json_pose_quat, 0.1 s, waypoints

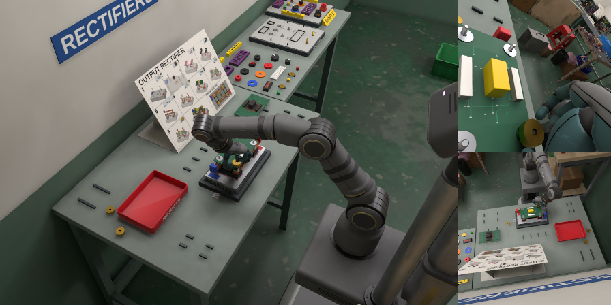R 472 3 101, 2 1 -100, -72 -69 -2, 22, tips 9 15 91, 14 63 92, 5 37 54. Base. Camera 65 777 1032, 35 -62 -71, -87 -49 0
{"arm": {"position": [0.472, 0.003, 0.101], "rotation": [0.011, -0.919, 0.394, -0.006], "gripper": 0.022, "thumb": [0.009, 0.015, 0.091], "index": [0.014, 0.063, 0.092], "middle": [0.005, 0.037, 0.054]}, "base": [0.000, 0.000, 0.000]}

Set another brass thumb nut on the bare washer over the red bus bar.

{"arm": {"position": [0.472, 0.003, 0.102], "gripper": 0.024, "thumb": [0.012, 0.014, 0.090], "index": [0.014, 0.065, 0.091], "middle": [0.005, 0.037, 0.059]}}
